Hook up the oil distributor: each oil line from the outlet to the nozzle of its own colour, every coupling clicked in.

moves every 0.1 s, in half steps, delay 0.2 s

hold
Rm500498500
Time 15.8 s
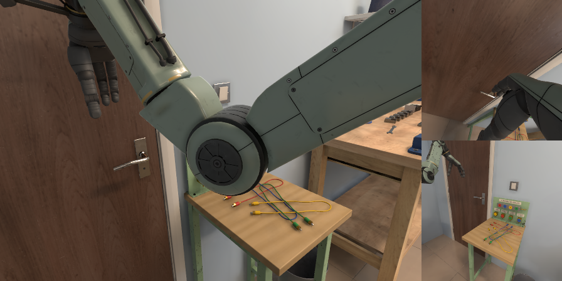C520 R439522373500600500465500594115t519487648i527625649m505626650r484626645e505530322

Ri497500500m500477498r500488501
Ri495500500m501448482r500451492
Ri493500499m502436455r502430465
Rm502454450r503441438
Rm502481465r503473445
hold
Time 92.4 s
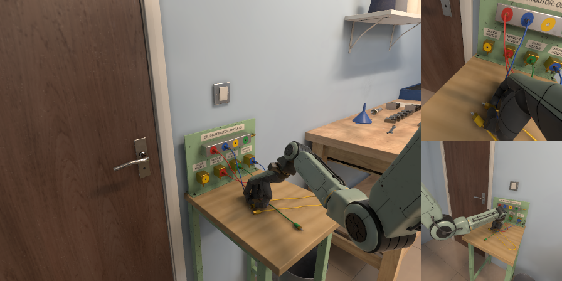C520 R535637442477592470447514583000t523544628i525570631m508553576r487550568e581587351

R500498500
R497482497500504500500
R492464497499510499500
R478458494497526500500
R462460489497544500500
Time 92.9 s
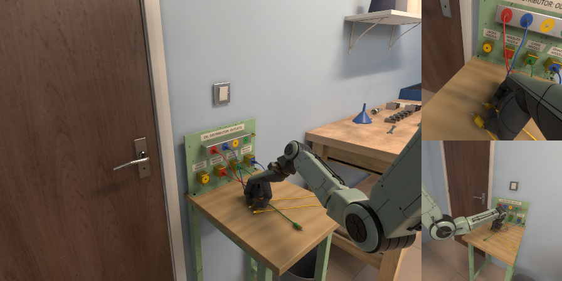C520 R535636442476592470448514584000t522544628i524570631m508554576r487551567e581587351

R455466488499552499500
R455472491499554499500
R455478496499556501500
R456482500497556500500
R455486507496556501500
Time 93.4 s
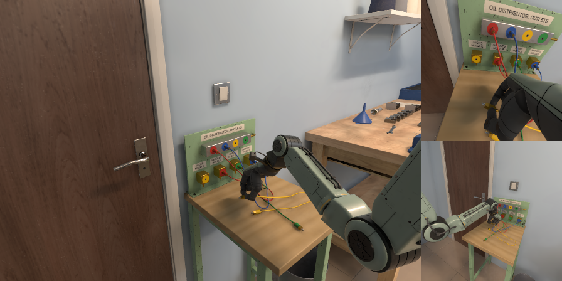C520 R525626440467592480484516597000t522544628i524570631m508554576r487551567e578590343

R454488513496558501500
R456492517496560501500
R456492520496560501500
R454496524496560501500
R454496527497558503500
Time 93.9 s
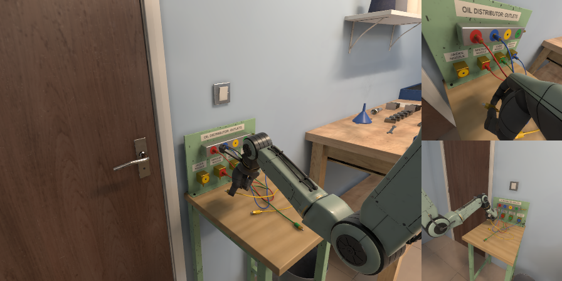C520 R514622443460592495532519593000t522544628i524570631m508554576r487551567e570588343

R455498537497552503500
R457502547497546500500
R464504546497534500500
R474504536500520500500
R485502522500510500500
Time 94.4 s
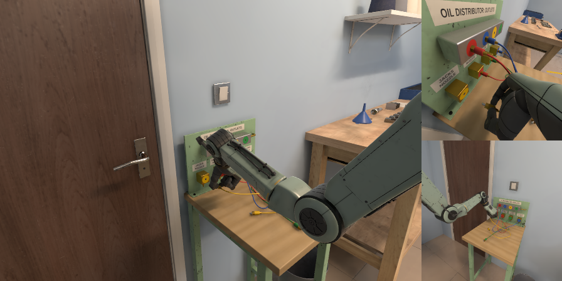C520 R500622453461591515577523560000t522544628i524570631m508554576r487551567e553579356

hold
R501498501
hold
R500500500
hold
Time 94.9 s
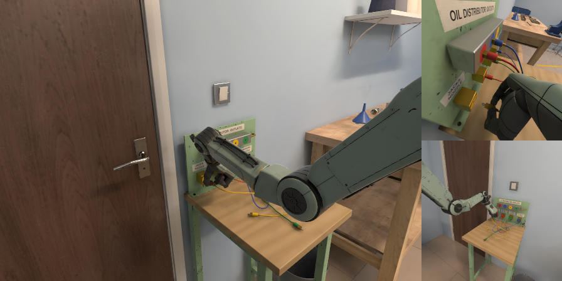C520 R497622459463591518582523552000t522544628i524570631m508554576r487551567e548573362

hold
R493498510504488502500
R487496518506476503500
R488496517504482502500
R490498513501494501500
R491500508
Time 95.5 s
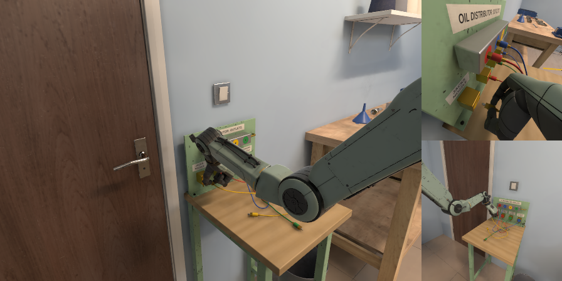C520 R495622461461590517577522560000t522544628i524570631m508554576r487551567e549573362

R496500507
R496498507
R496498507
R493498507
R490496507
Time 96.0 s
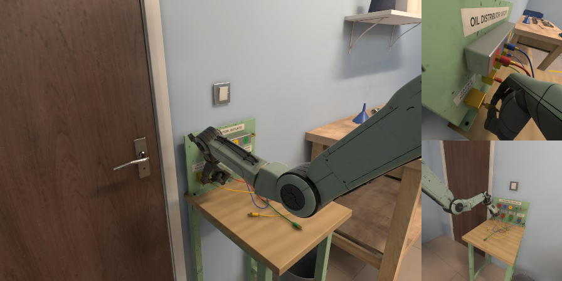C520 R493622463460590516575522562000t522544628i524570631m508554576r487551567e548572364

R490496507
hold
hold
hold
hold
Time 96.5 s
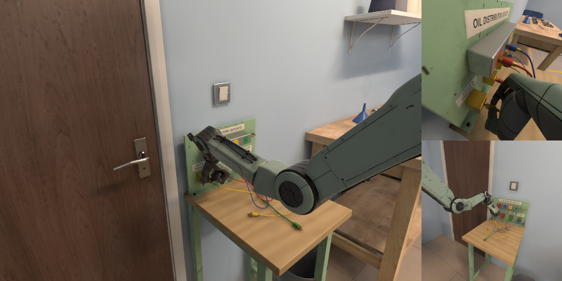C520 R493622464460590516576523561000t521544628i524570631m508554576r487551567e547571365

hold
Rt505517491i504482489m500499501r500500501
Rt506525484i506475482
R491498503t506526484i506474482
Rm500500499r500500499
R489496505
R486496508t506526483i506473481
R483496511
R477494514
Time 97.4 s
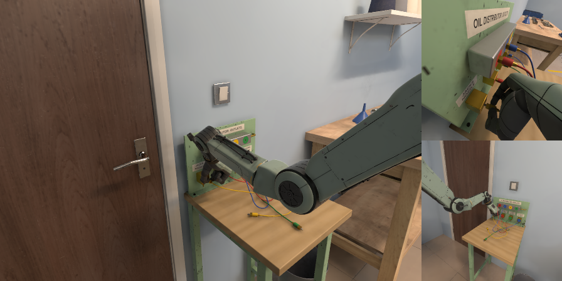C520 R492622464460590516576522561000t521545628i524570631m508554576r487551568e547571365

R473492518
R471490519
R474490514
hold
hold
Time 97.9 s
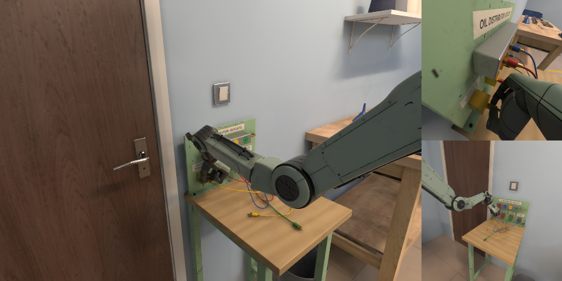C520 R491622465461591516576523560000t519546628i524571632m508554576r487551567e545568367

hold
R483492508
R490494504
R494496500
R499498496
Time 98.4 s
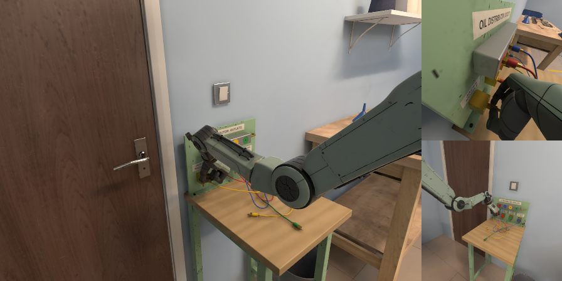C520 R491621465460590517576523560000t519546628i524571632m508554576r487551567e545568367

R499498496
R499498496
R499498496
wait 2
Rt503514493i503485492
R497498497t499500500i500499500
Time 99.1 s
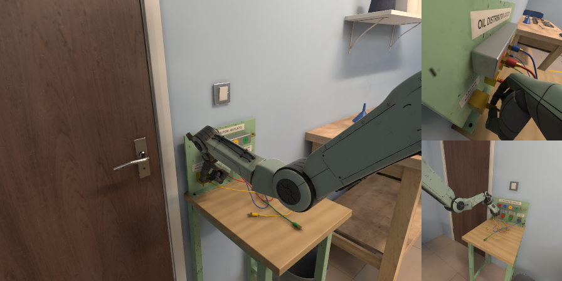C520 R491622465460590516576522561000t520546628i524571632m508554576r487551567e546570366

Rt499499500i499500500
Ri499501500
Rt500499499
R500498497t500498500i500501499
R507488485t500494500i499504499m500500501r500500501
R516480471500498500500t502492500i499506498m500499506r500498506
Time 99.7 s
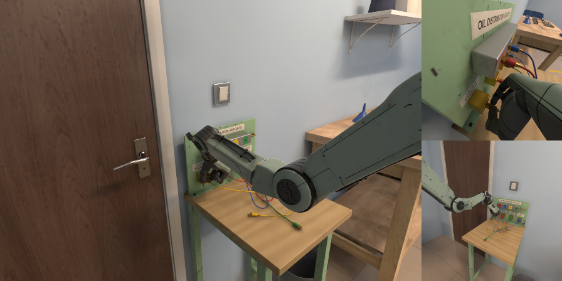C520 R491621465460590516576523562000t520544628i524573633m508554576r487551567e546570366

R525480454501492499500t502494500i499505498m500500507
R531484443502486496500i500501499m500500507r500499506
R535494436503480494500m500500507r500499506
R534504434504474493500i500498500m500499506r500499506
R528508443503476492500
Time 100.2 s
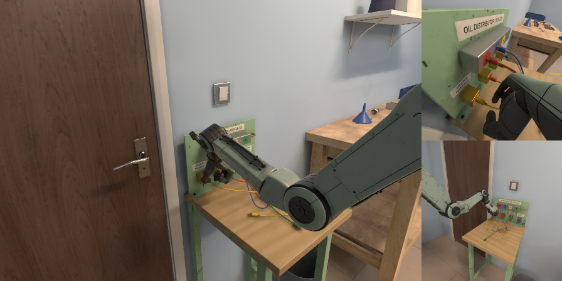C520 R496617455460590515572521566010t522537628i523579630m508553583r487549573e552577357

R522506457502482493500m500500502
R512504478r500500501
R504504493
hold
hold
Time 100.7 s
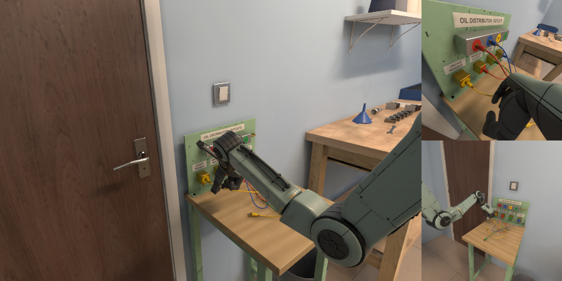C520 R503618442463592511560515578009t522536628i523577630m508552589r487548579e561586345

R500498500
R500490500e500492500
R500476500e501478499
R500462500e500464500
R500452500e500458500
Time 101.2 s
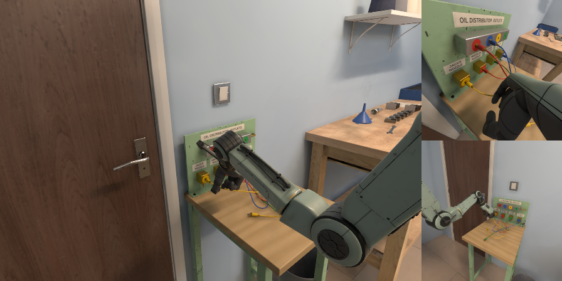C520 R503618442463592511561515578009t522536628i523577630m508552589r487548580e561585345

R500450500e499458501
R500456500e500460500
R500460500e500460500
R500460500e500460500
R500460500e501460499
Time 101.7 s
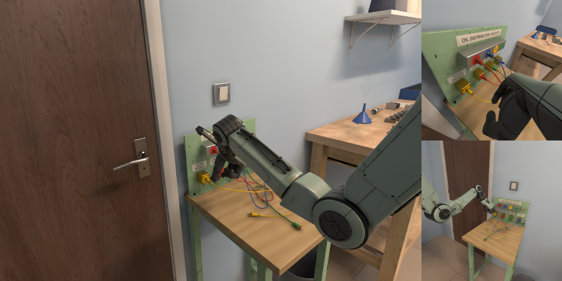C520 R503605442463592511561515578009t522536628i523577630m508552589r487548580e561575345

R500460500e501460499
R500466500e501460499
R500476500e503464497
hold
hold
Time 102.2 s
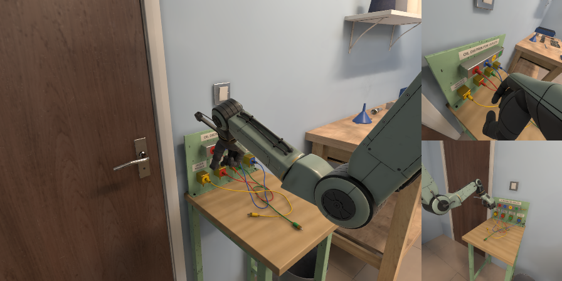C520 R503595442463592511561515578009t522536628i523577630m508552589r487548580e561563345

hold
hold
R503498500500496500500
R511504497501486501500
R524514493503472500500
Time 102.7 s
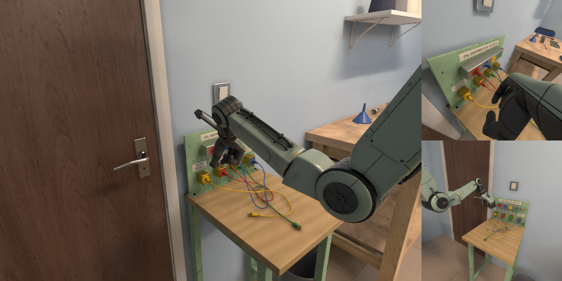C520 R503593442463592511561515578009t522536628i523577630m508552589r487548580e561561345

R534520489503460500500
R540520490503452500500
R543522490503448500500
R544522488503446500500
R544522488503446500500
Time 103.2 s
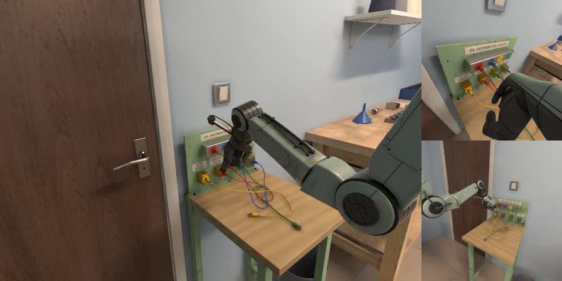C520 R510597440461592501535514593009t522536628i523577630m508552589r487548580e570565340

R543522490504446502500
R541522488504446502500
R541524488504446502500
R541524488503446500500
R541522488503446500500
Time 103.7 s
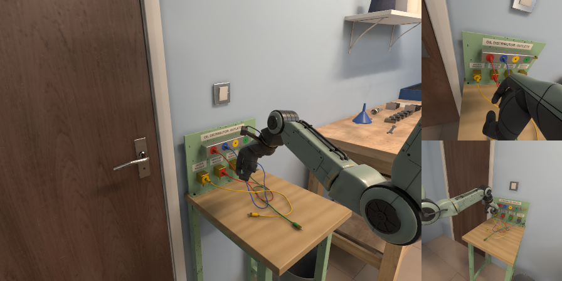C520 R522603436465592485485511598009t522536628i523577630m508552589r487548580e579567336

R543524487503442503500
R546524487503440503500
R548524487503438503500
R548526484501436501500
R548526484501434501500
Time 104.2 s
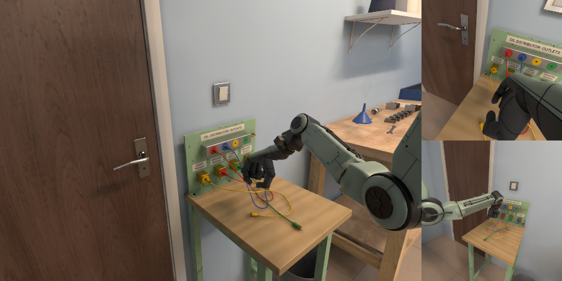C520 R534610432475593471436507577009t522536628i523577630m508552589r487548580e583565343

R547526485500434503500
R547526483500436503500
R547526483500436503500
R547526483500436503500
R547530483499438501500
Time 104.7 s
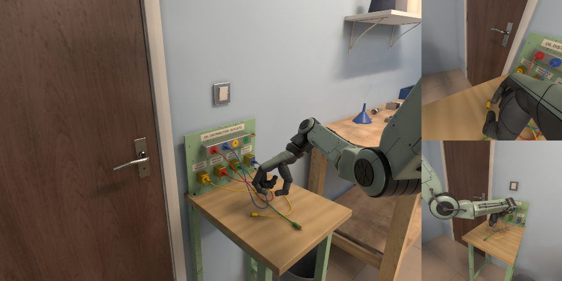C520 R548617427493593463403503526009t522536628i523577630m508552589r487548580e586559359

R543534481499444501500
R530536482500460500500
R517536483501480499500
R507524487500492497500
R502510496
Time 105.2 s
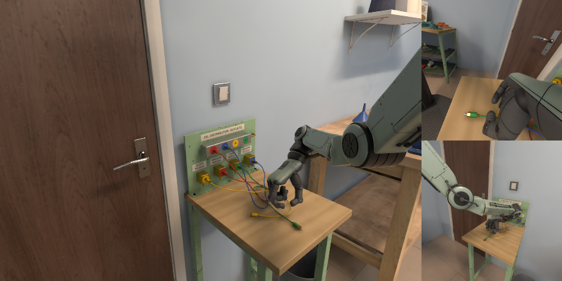C520 R560626422509593463403499475009t522536628i523577630m508552589r487548580e586550373

hold
hold
hold
hold
R506510483501506501500
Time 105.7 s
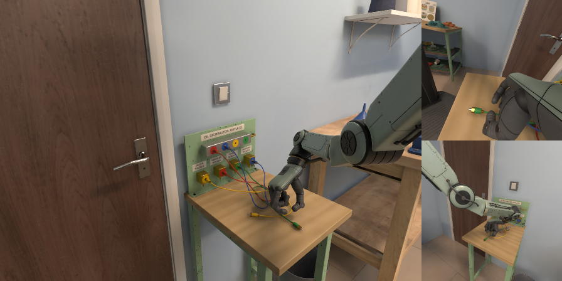C520 R561630420511593464404500471009t522536628i523577630m508552589r487548580e585550374

R511520471501510501500
R512526466500510500500
R509528475500508500500
R505528485
R502524493
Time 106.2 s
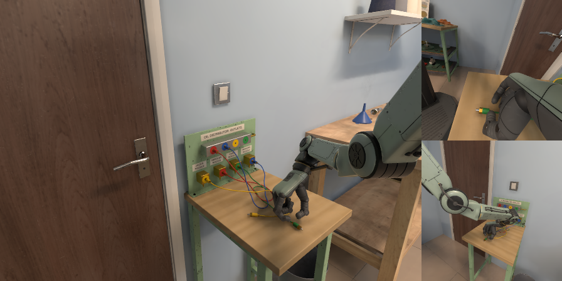C520 R563634415509593464403500477009t522536628i523577630m508552589r487548580e587554367

R500514497
hold
hold
hold
hold
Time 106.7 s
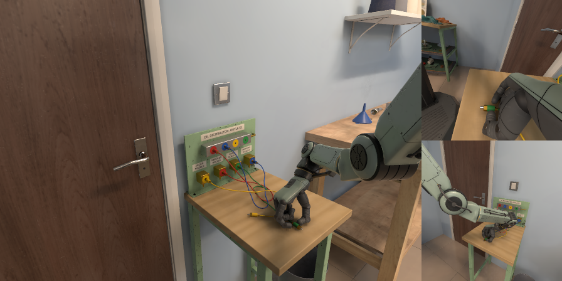C520 R563638413508593463402500478009t522536628i523577630m508552589r487548580e587555366

Rt500502500i500497500
Rt500504500i500495500
hold
Ri500495500
Ri500495500
Rt500501500
Rt500500499i500499499
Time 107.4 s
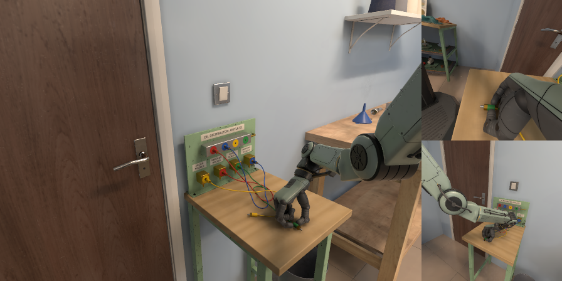C520 R563638413508593464402500478003t522540628i524572631m508552589r487548580e587555366

Rt501504498i501496497m500500497r500500497
Rt502508496i502492495m500500496r500500496
Rt502509496i502492496
Rt501511496i502491497m500500496r500500496
Rt500507497i500494498m500500496
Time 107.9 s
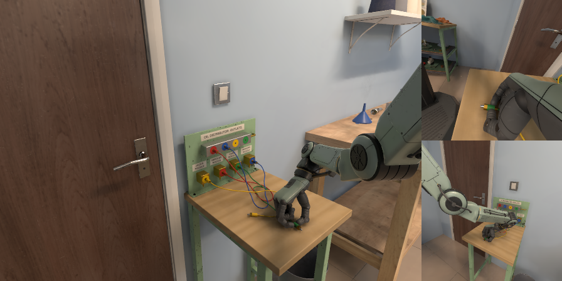C520 R563638413508593464402500478001t523541628i525569629m508553587r487548577e587555366

Rt500504498i500497499m500500496r500500497
Rm500500496r500501497
Rm500500496r500501497
R501488501500502500500r500501497
R500466503500506500500m500501497r500501497
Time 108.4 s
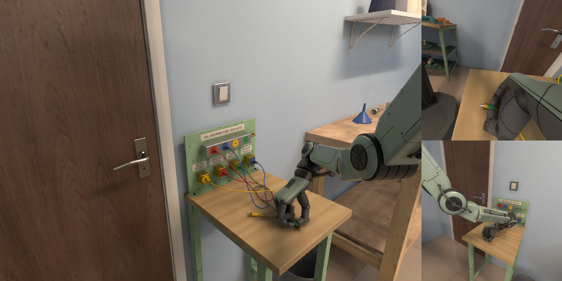C520 R563638413508593464402500478001t523541628i525569630m508553581r487549572e587555366

R498448513501518499500
R498436524501538499500t500505498i500496498m500501498r500501498
R498432535501552499500t500506498i500495498r500502499
R496436542500558497500t500507497i501494497
R495442547499562496500t501508496i502493497
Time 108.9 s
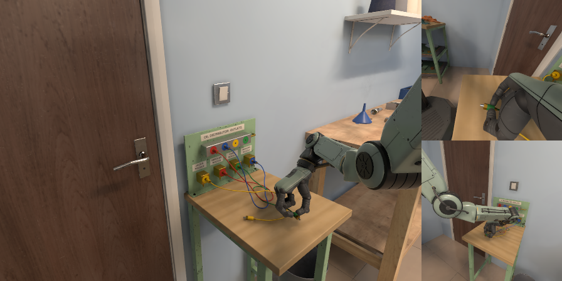C520 R562628416503593464400501494001t523541628i525569630m508554576r487550568e589558360

R495450549499564496500t501509496i502492496
R495454552500564497500t501510495i501491495
R496456554500562497500
R497458555499562499500t501511495i501490496
R496462556497562497500
